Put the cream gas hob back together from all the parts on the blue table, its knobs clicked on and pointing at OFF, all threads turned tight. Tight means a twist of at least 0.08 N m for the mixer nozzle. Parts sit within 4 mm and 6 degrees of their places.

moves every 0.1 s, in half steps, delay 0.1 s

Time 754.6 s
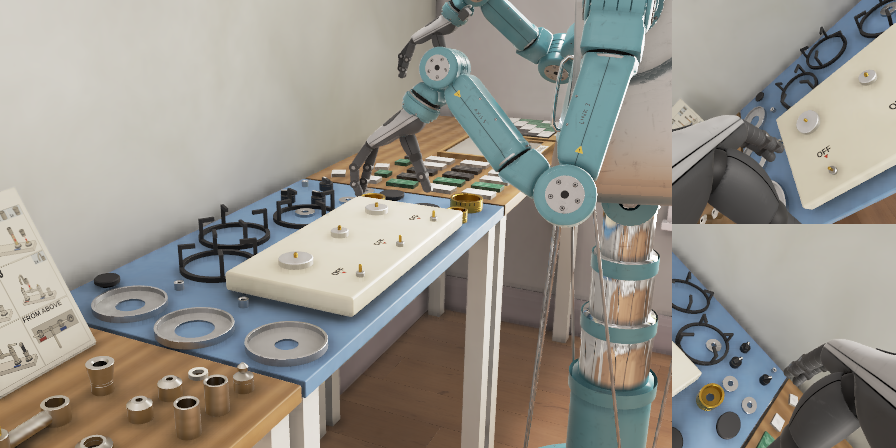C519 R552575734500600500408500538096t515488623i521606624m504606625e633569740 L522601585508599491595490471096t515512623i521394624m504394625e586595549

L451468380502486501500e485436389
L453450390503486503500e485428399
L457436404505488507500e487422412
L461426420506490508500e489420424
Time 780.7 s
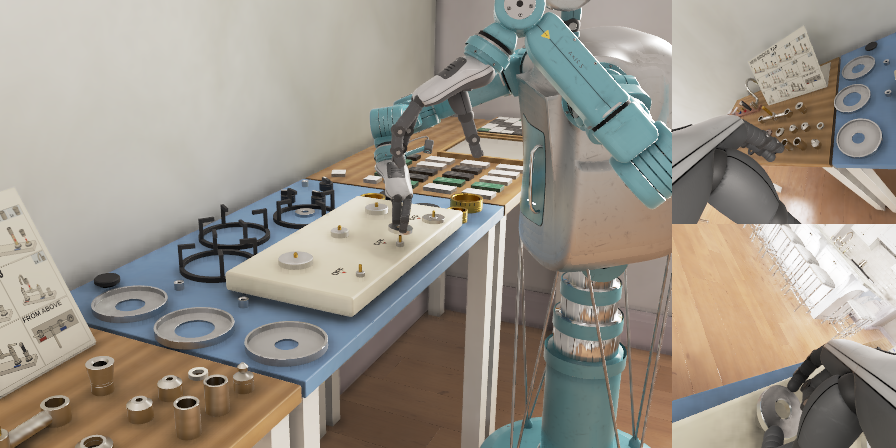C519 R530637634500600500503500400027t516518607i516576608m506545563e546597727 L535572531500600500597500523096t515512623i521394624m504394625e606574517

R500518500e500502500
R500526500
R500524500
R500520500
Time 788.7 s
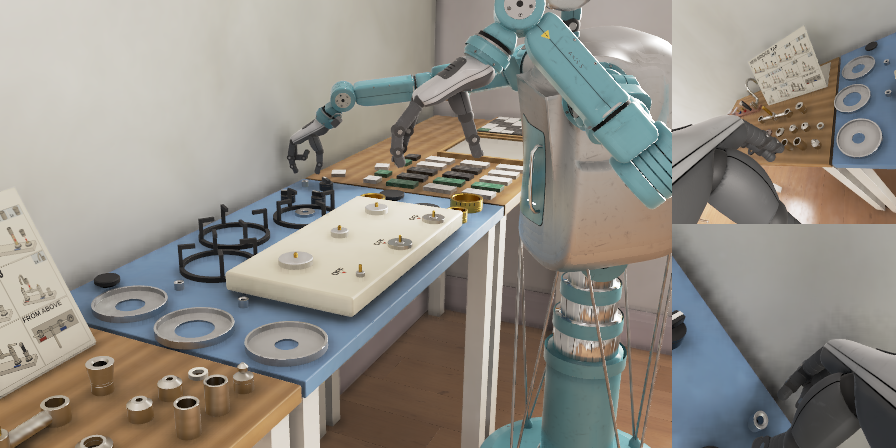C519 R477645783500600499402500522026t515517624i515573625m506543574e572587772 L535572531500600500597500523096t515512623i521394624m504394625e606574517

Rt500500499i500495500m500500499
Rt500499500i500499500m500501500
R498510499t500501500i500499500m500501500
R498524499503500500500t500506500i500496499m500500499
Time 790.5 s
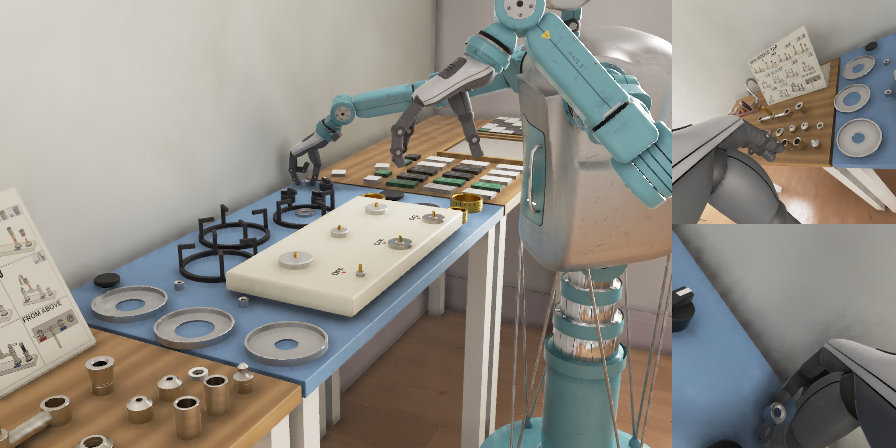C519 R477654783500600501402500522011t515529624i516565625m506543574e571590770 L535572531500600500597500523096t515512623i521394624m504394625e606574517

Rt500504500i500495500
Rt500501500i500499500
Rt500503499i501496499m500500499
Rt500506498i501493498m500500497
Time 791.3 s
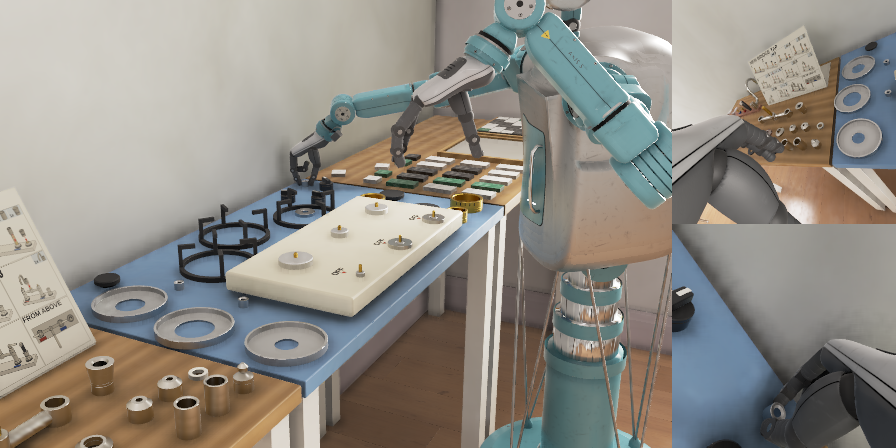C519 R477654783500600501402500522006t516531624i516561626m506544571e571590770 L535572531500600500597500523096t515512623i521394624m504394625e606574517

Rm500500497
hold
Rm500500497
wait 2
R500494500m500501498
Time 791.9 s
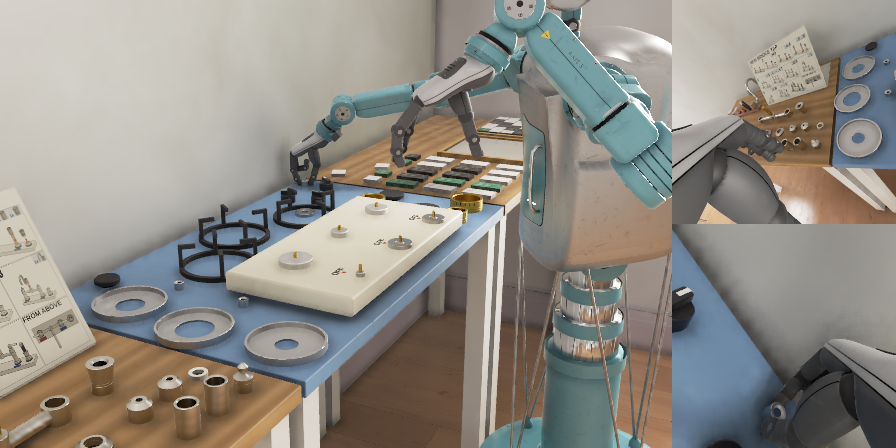C519 R477654783500600501402500522006t515531624i516561626m507544566e571590770 L535572531500600500597500523096t515512623i521394624m504394625e606574517

R501488498
R504482493500492500500
R507474482500482500500
R512460471500470500500
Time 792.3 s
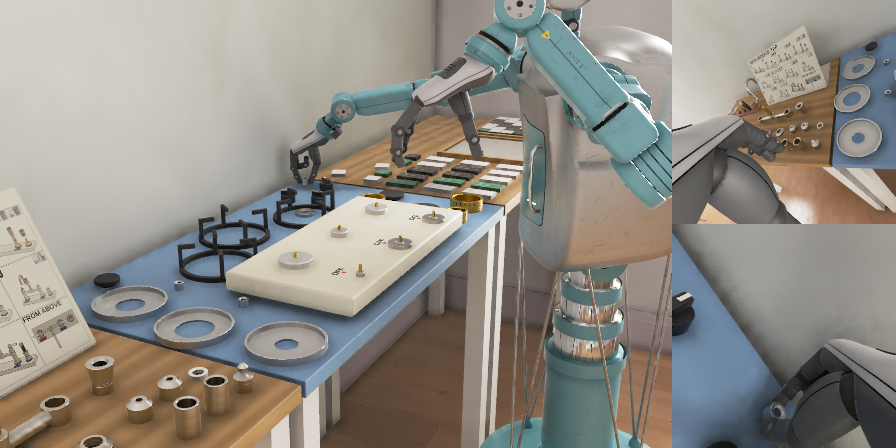C519 R478651782500600501402500518006t515532624i516561626m507545564e573589771 L535572531500600500597500523096t515512623i521394624m504394625e606574517

R519452460500460500500
R525458450498448499500
R529472440498438499500
R532484433498428499500
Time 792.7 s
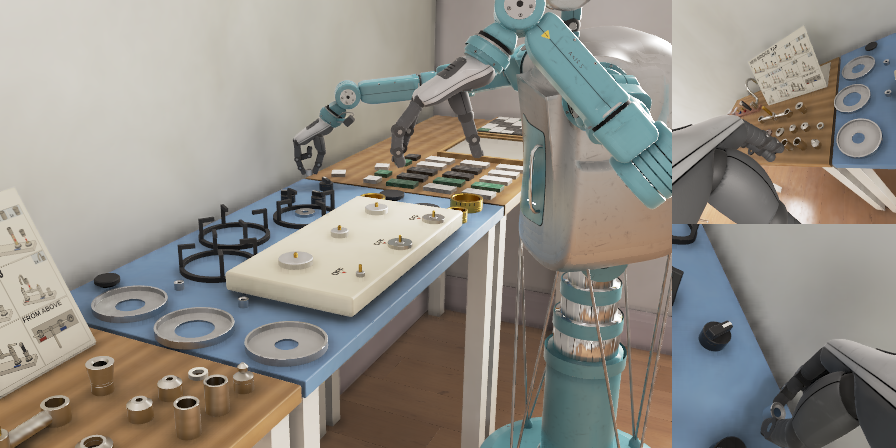C519 R481643774500600501400500492006t515532624i516561626m507545564e576586775 L535572531500600500597500523096t515512623i521394624m504394625e606574517

R535488427500422500500
R535488424500420500500
R536488422498420499500
R536488422498420499500e476500485
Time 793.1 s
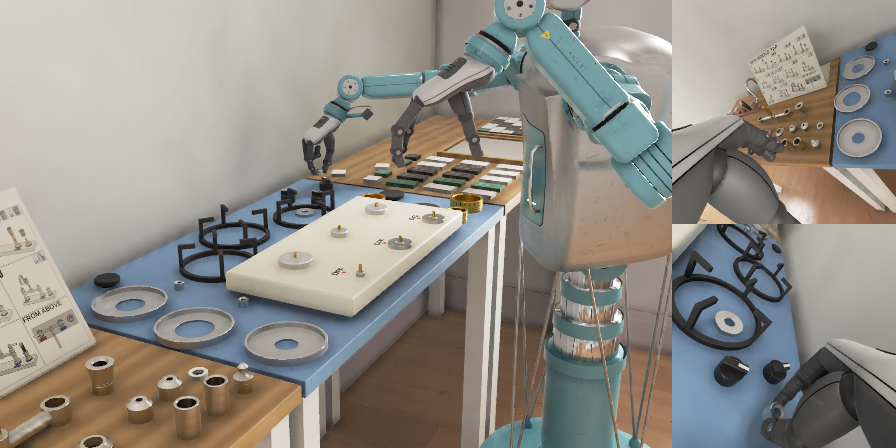C519 R488640759499600501418500442006t515532624i516561626m507545564e577587775 L535572531500600500597500523096t515512623i521394624m504394625e606574517

R536490422498418499500e467500480
R536490422498418499500e464502474
R536490422498420499500
R536488422498420499500
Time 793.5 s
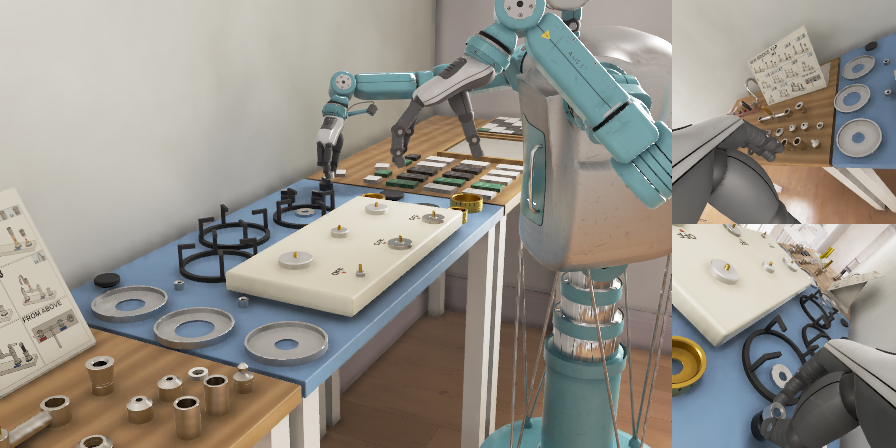C519 R496637743499600500464500407006t515532624i516561626m507545564e572587771 L535572531500600500597500523096t515512623i521394624m504394625e606574517

R536488422500420497500
R535488424501420498500
R535490424501420498500
R535492424498422499500
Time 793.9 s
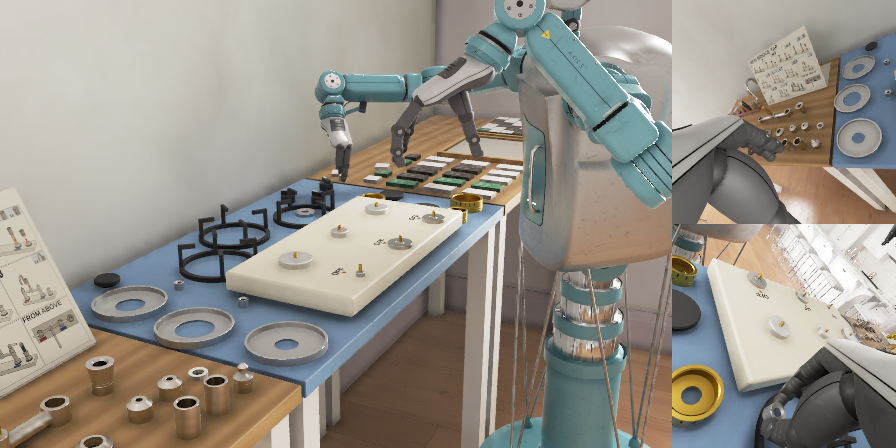C519 R503635727499600500521500402006t515532624i516561626m507545564e563588764 L535572531500600500597500523096t515512623i521394624m504394625e606574517

R535494424498422499500e457496449
R535494424500420500500e458492448
R536494422500420500500e458482448
R536498422501422498500e459466446
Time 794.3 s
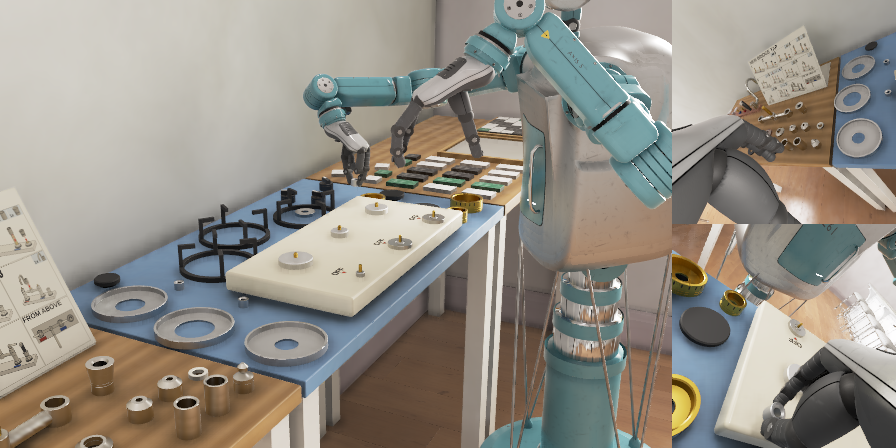C519 R510633711499600499571500430006t515532624i516561626m507545564e554588753 L535572531500600500597500523096t515512623i521394624m504394625e606574517

R535498427501424498500e459454443
R531498434500430500500t501506499e464450444
R527500444500440500500e471460448
R521500457500454500500e479472458
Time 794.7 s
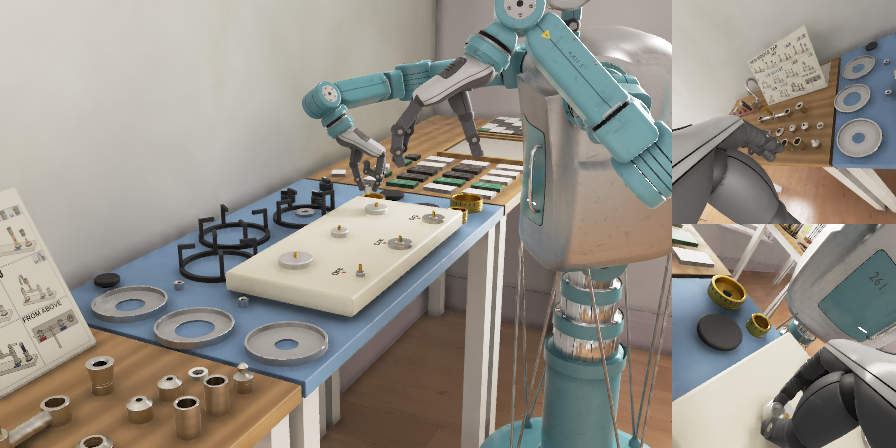C519 R518633696500600500598500478006t515531624i516561626m507545564e546579742 L535572531500600500597500524096t515512623i521394624m504394625e606574517

R515500468498468499500e485478468
R507500482498484499500
hold
hold
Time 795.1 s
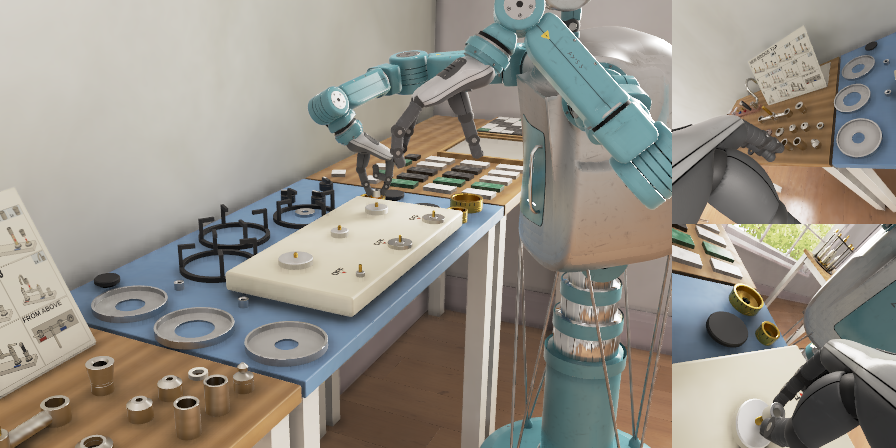C519 R521633689500600500600500503007t516531624i516561626m507545564e543574735 L535572531500600500597500523096t515512623i521394624m504394625e606574517

R499500502500500500500
hold
R500500500
R501506498
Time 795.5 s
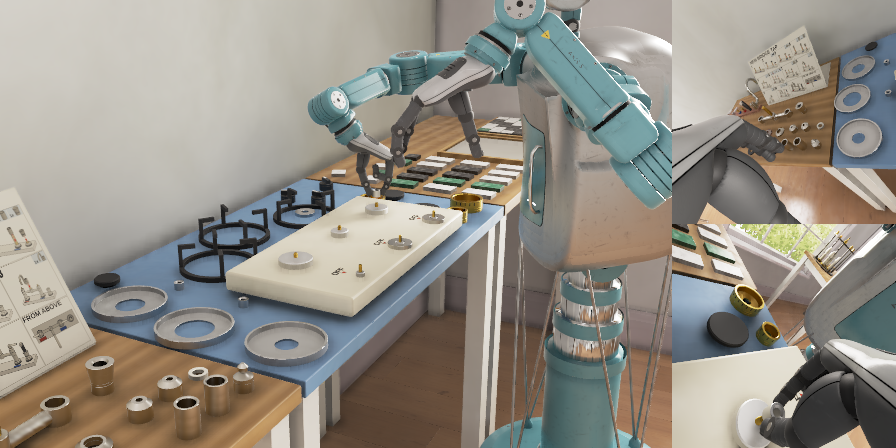C519 R521633689500600500600500503007t516531624i516561626m507545564e543575735 L535572531500600500597500523096t515512623i521394624m504394625e606574517

R501514498502500501500
R500520500
R500518500
R500514500
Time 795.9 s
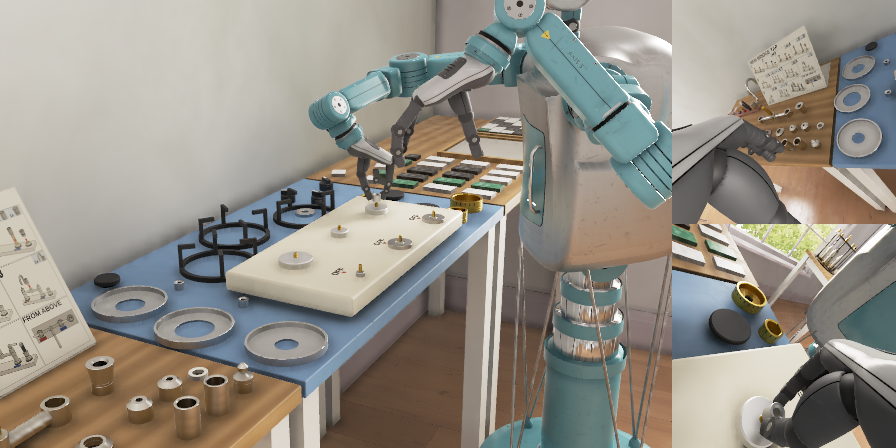C519 R521636689500600500600500503007t516531624i516561626m507545564e543576734 L535572531500600500597500523096t515512623i521394624m504394625e606574517

R500512500
R500510500
hold
hold
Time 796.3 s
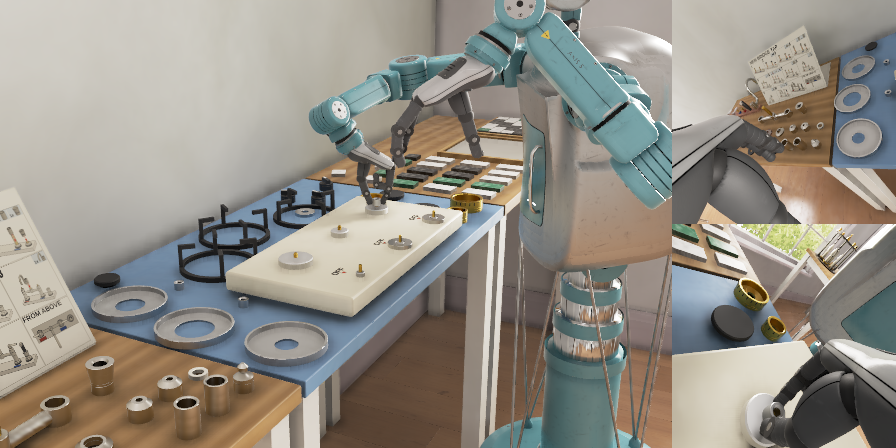C519 R521638689500600500600500503007t516531624i516561625m507545564e543577734 L535572531500600500597500523096t515512623i521394624m504394625e606574517

R500500500500512500500
R500500500500532500500
R500500500499562502500e516502543
R500502500499590502500
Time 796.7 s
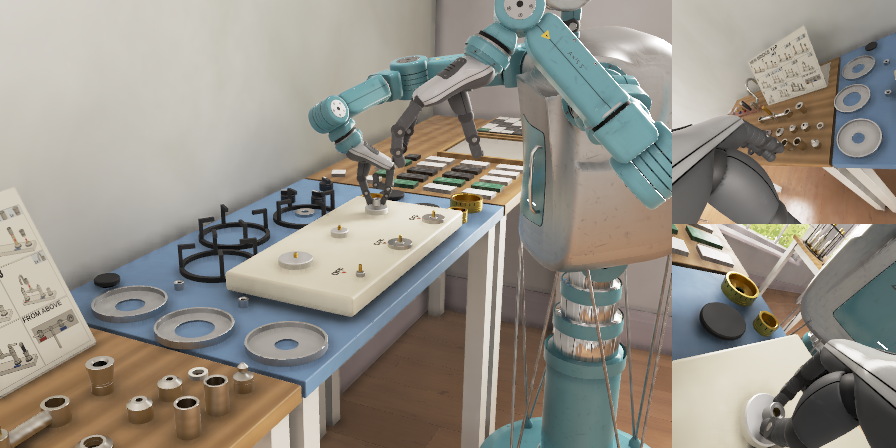C519 R521638689499600500598501480007t516531624i516561625m507545564e544578738 L535572531500600500597500523096t515512623i521394624m504394625e606574517

R500500500500604500500
R499500502498608499500e545502585
R500500500498610499500
R500500500500612500500
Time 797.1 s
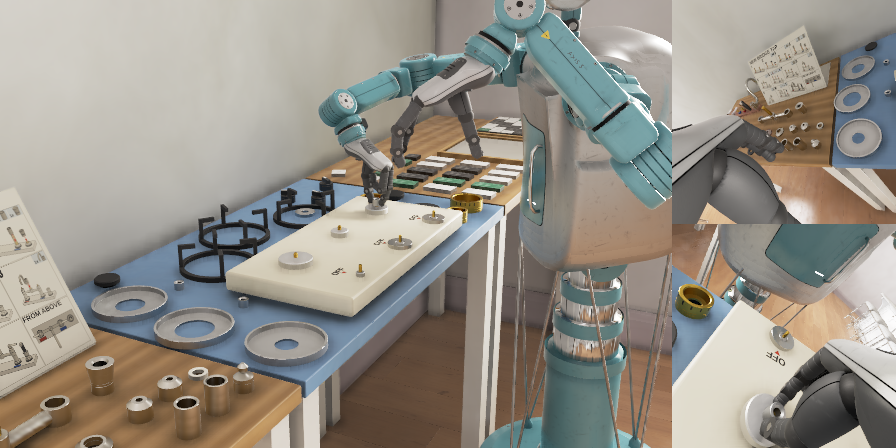C519 R521638689500600501564501424007t516531624i516561625m507545564e551579751 L535572531500600500597500523096t515512623i521394624m504394625e606574517

R500500503500612500500e559484575
R502500501497602500500
R500498500497564500500
hold
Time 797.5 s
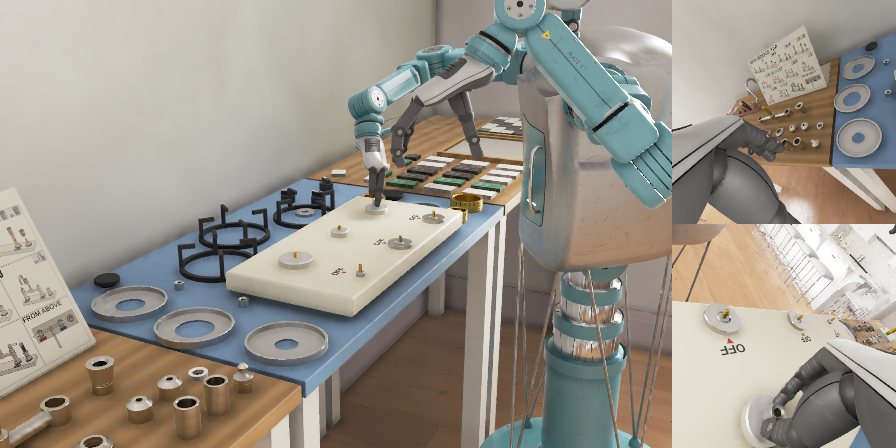C519 R521638689500600500495500400007t515531624i516561626m507545564e562576766 L535572531500600500597500523096t515512623i521394624m504394625e606574517

R500500500500504500500t502505498i500494498
Rt502504499i500496499m500499501
R500500500m500499502
R500502503t500502500i500498500m500500501
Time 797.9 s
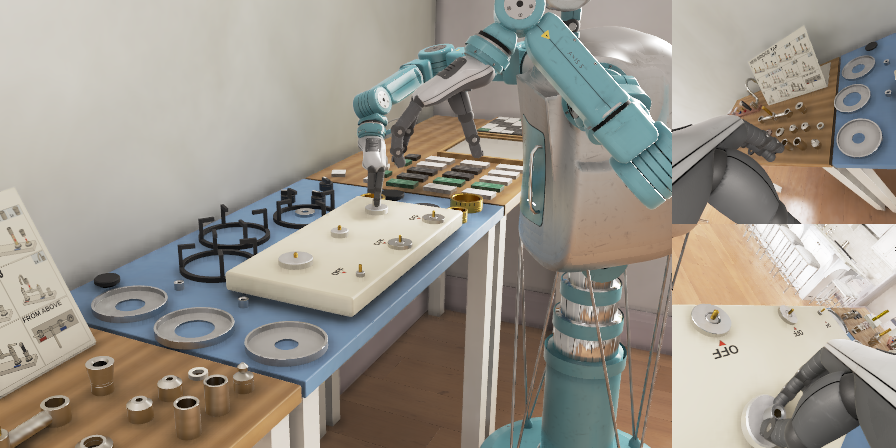C519 R521638689500600500491500400007t516531624i515561625m507544565e564575768 L535572531500600500597500523096t515512623i521394624m504394625e606574517

R499506510t499500500i500499500m500501499
R500506516t499499500i500500499
R501506520t499497500i500500499
R501504520t500497500i501499499
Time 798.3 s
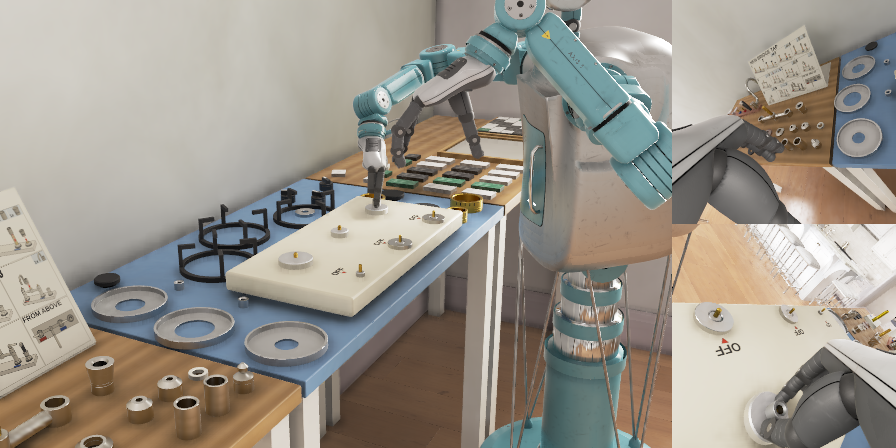C519 R521638690500600500491500400010t515531624i515566626m507545564e565576768 L535572531500600500597500523096t515512623i521394624m504394625e606574517

R500504521t500496500i501498499
R496504523t500494500i501500499m500499504
R487506524m500499506
R483506522i500493498m500499507
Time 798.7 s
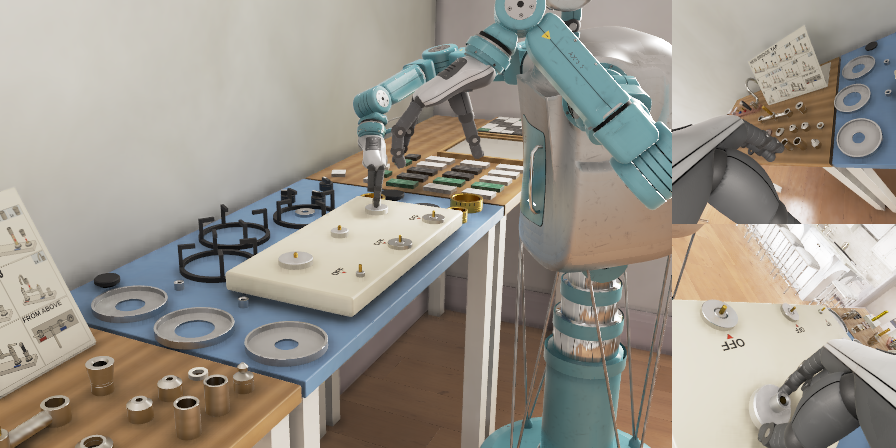C519 R521638693500600499491499400021t515525624i515578626m507544566e566576770 L535572531500600500597500523096t515512623i521394624m504394625e606574517

R484504521i500489498m500500505
R494504519i501487498m499500504
R505502512i502488498
R514502505i502491499
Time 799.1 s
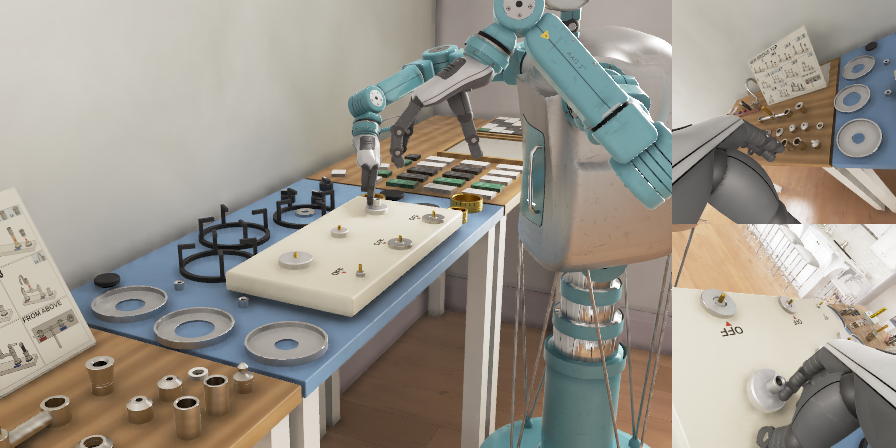C519 R518639697500600500490500400018t515523624i515568624m506543573e567576771 L534572531500600500597500523096t515512623i521394624m504394625e606574517

R521502497m500500501
R526502491i500499500
R527502487i500504501e503492503
R523502483i499508502
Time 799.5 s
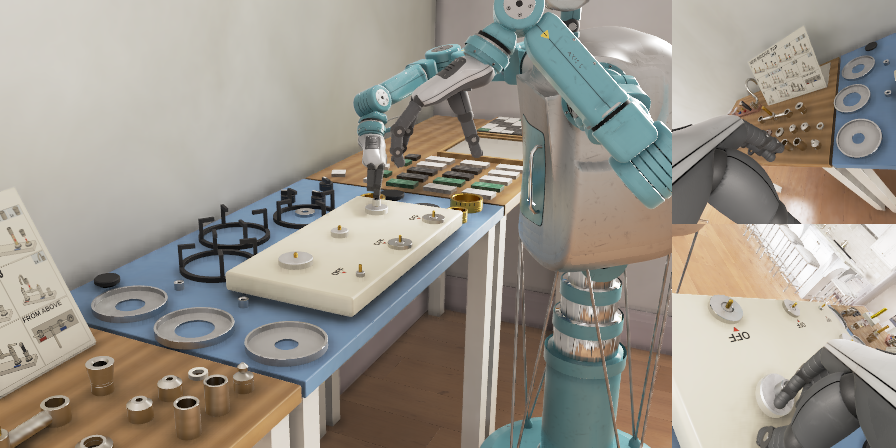C519 R523638697500600500490500400013t515523624i516559622m506543574e569575772 L535572532500600500597500523096t515512623i521394624m504394625e606574517

R516504482i499511503
R506504484i499512503
R494502489i499511502
R488500495i499508501
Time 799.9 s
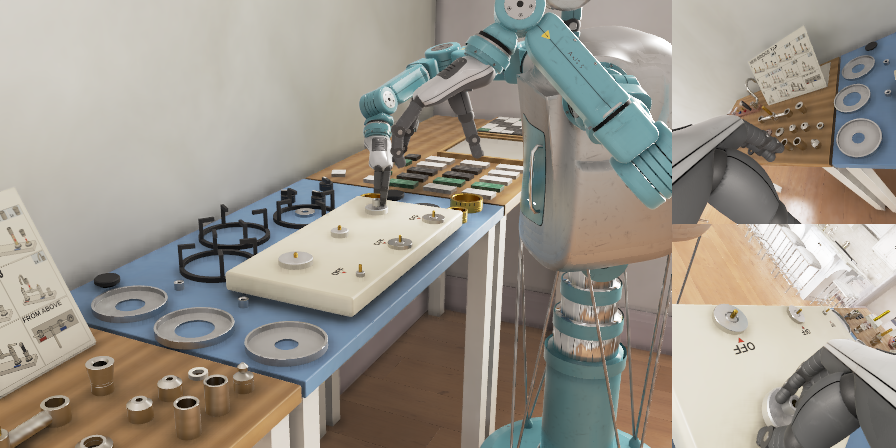C519 R525639694500600500491500400018t515523624i516568625m506543574e568575772 L535572531500600500597500523096t515512623i521394624m504394625e606574517

R480500501
R475500507i498505500
R473500513i498501500
R477500517i498495500
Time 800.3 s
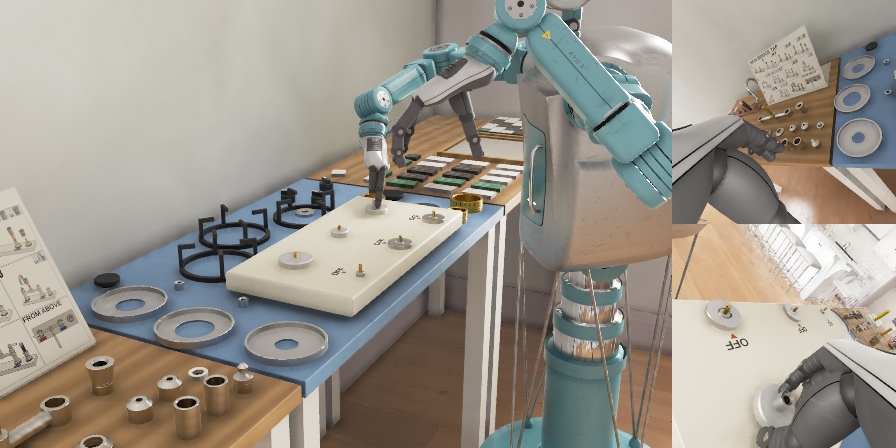C519 R521639694500600500491500400024t515523624i515580626m506543574e567575770 L535572531500600500597500524096t515512623i521394624m504394625e606574517

R484502518i499491499
R494502516i500489499
R504502511i501489499
R513500506i502490499
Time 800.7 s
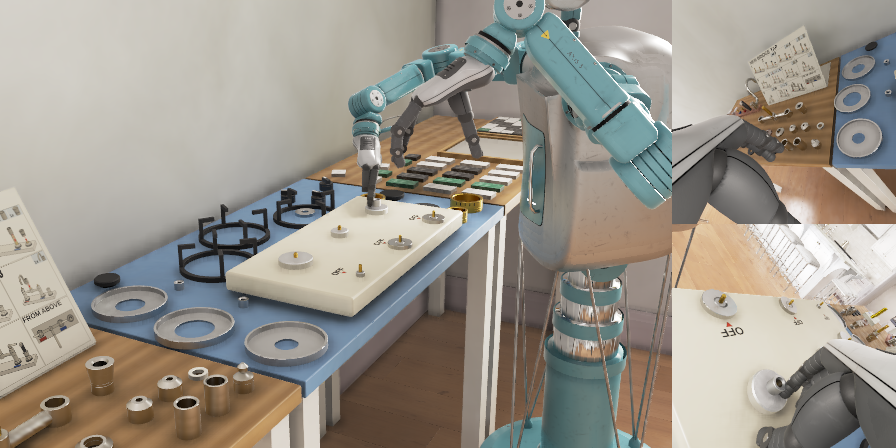C519 R518639697500600500491500400022t515523624i514576626m506543574e567576770 L534572531500600500597500523096t515512623i521394624m504394625e606574517

R521500500i502490499
R529502494i502491499
R534502485
R531504482
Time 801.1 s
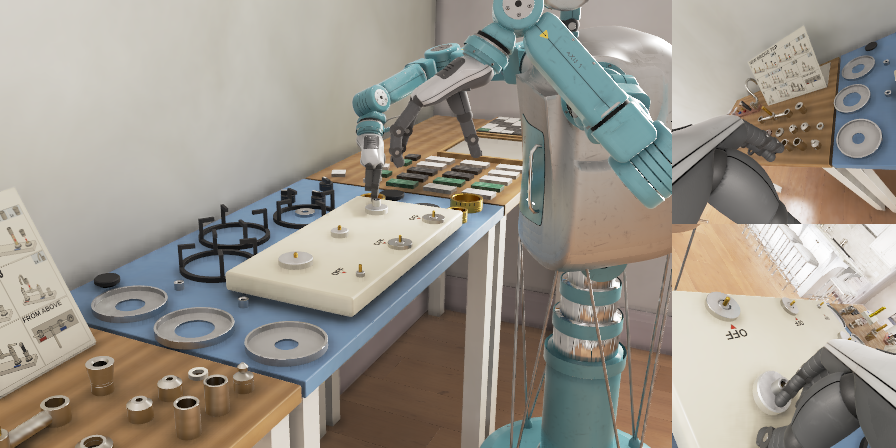C519 R521638697499600500490500401014t515523624i516561624m506543574e568575772 L534572532500600500597500523096t515512623i521394624m504394625e606574517

R519504482i500507501
R505502486i499509501
R496502489i499510502
R488500495i499508501
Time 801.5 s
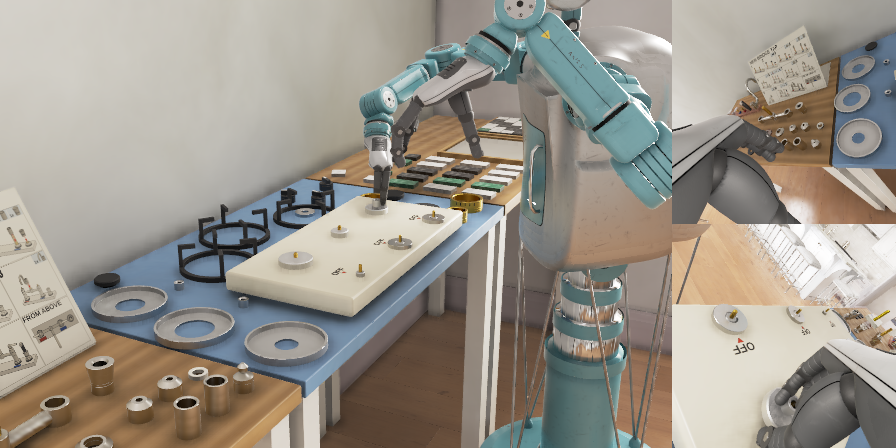C519 R524639694500600500491500400017t515523624i516567625m506543574e568576771 L535572531500600500597500523096t515512623i521394624m504394625e606574517

R480500501i499507501
R473500506i498506501
R470500513
R474500520i498496500
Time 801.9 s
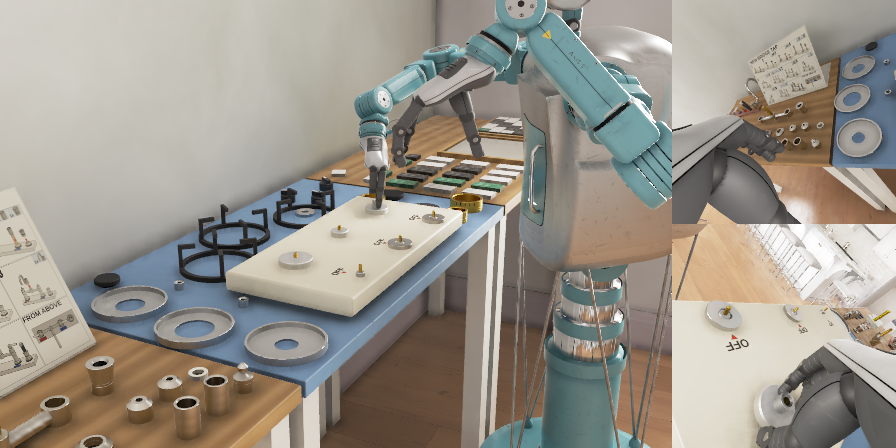C519 R521639694500600500491500400024t515523624i515580626m506543574e566576770 L535572531500600500597500524096t515512623i521394624m504394625e606574517

R484500521i499492499
R494502516i500490499e503494503
R504502511i501489499e505494504
R513500506i501490499e508496507
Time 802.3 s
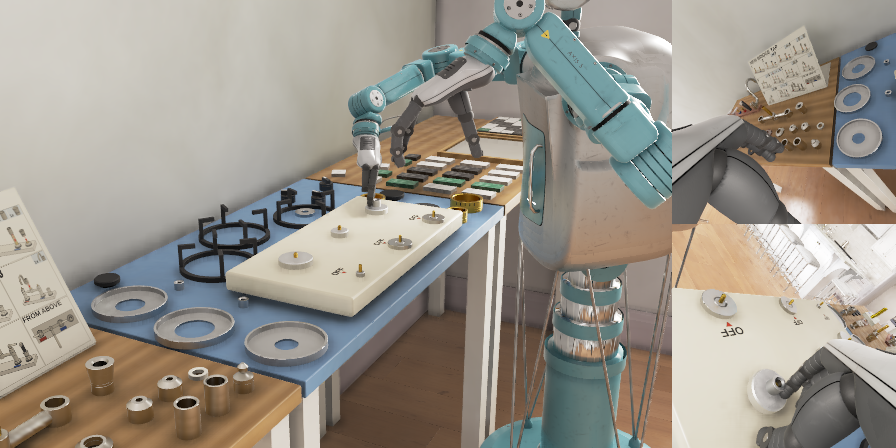C519 R518639697500600500491500400021t515523624i514575626m506543574e567576770 L535572531500600500597500523096t515512623i521394624m504394625e606574517

R521500500i501491499e509498508
R527502494i501494499e508496507
R534502485i501496499
R533502481i500503500
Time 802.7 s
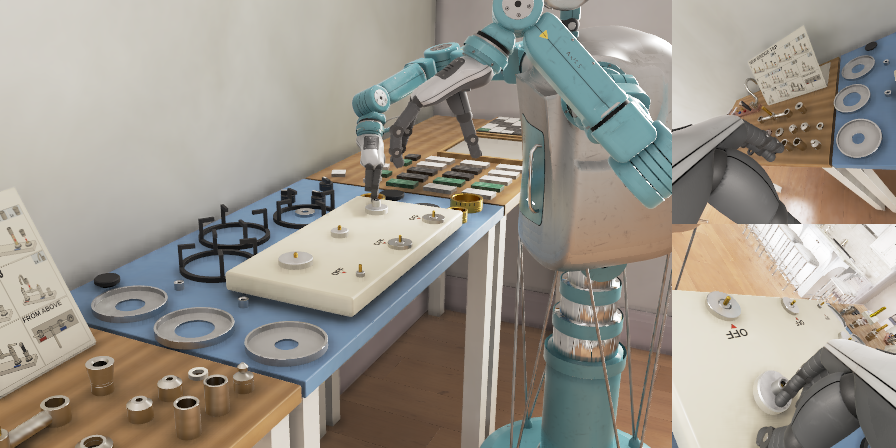C519 R521639697500600500490500401014t515523624i516561624m506543574e568575772 L534572532500600500597500523096t515512623i521394624m504394625e606574517

R519502482i500508501
R505502486i499510502
R496500489i499510502
R488500495i499509502
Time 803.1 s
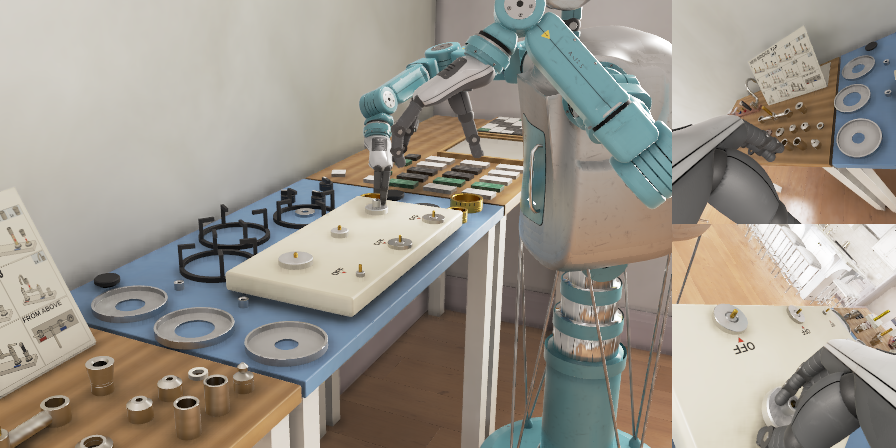C519 R525639694500600500491500400017t515523624i516566624m506543574e568575772 L535572531500600500597500523096t515512623i521394624m504394625e606574517

R480500501i499507501
R477500499i498506501
R482500490
R490500484i498497500
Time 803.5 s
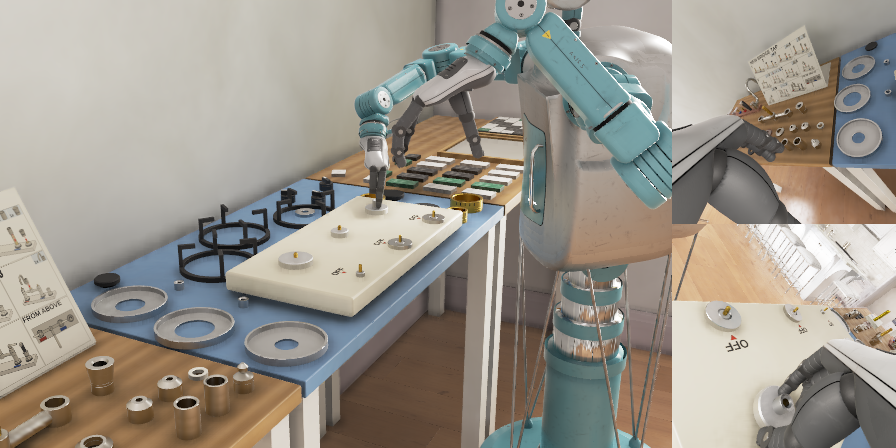C519 R522639693500600500491500400022t515523624i515577626m506543574e566575770 L535572531500600500597500524096t515512623i521394624m504394625e606574517

R497500479i499496499
R499500483i500496499
hold
Ri501498500
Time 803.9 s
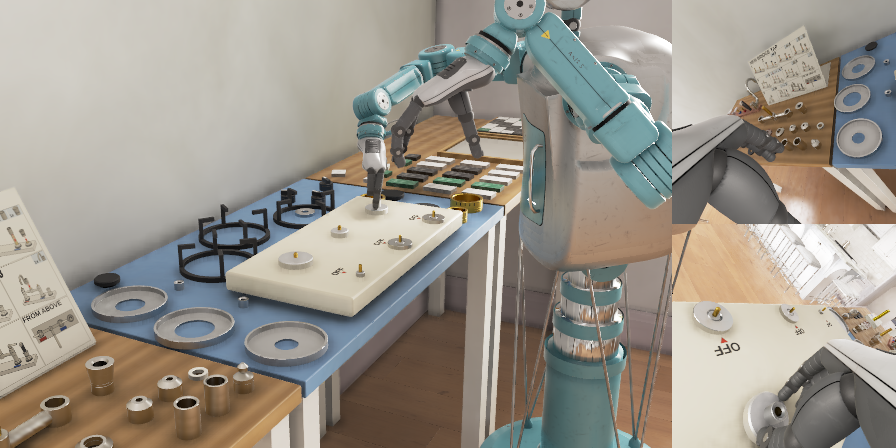C519 R521639689500600500491500400020t515523624i514572625m506543574e564576768 L535572531500600500597500523096t515512623i521394624m504394625e606574517

hold
hold
R502500507i500499500
R502502515
R502502523
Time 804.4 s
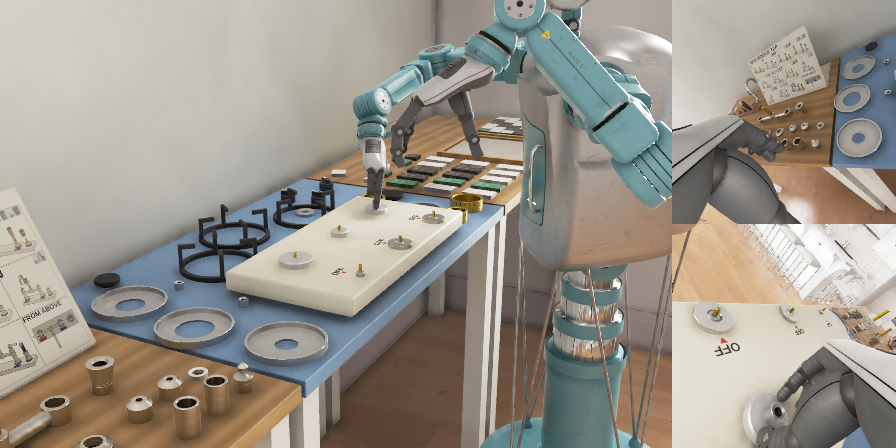C519 R521639690500600500491500400019t515523624i515571625m506543574e564576768 L535572531500600500597500523096t515512623i521394624m504394625e606574517

R500500524
R492500522
R484502521i500494499
R483502520i500490499
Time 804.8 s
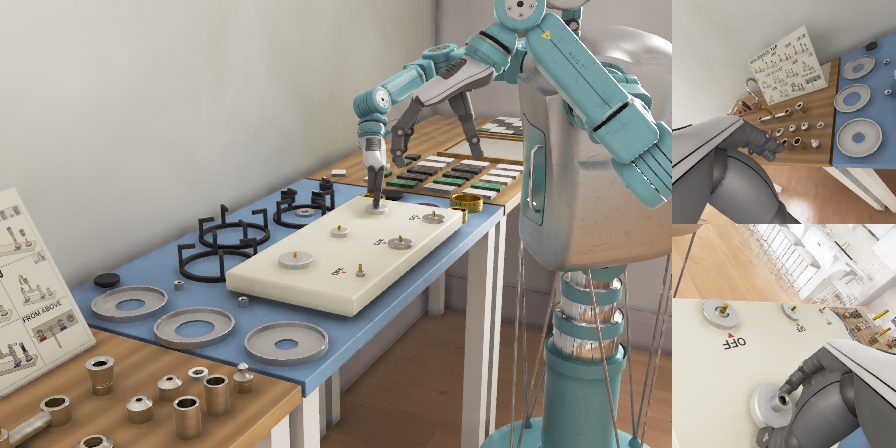C519 R521639693500600500491500400023t515523624i515578626m506543574e566576770 L535572531500600500597500524096t515512623i521394624m504394625e606574517

R489502519i501487499
R500500516i502486499
R509500511i502487498
R519502503
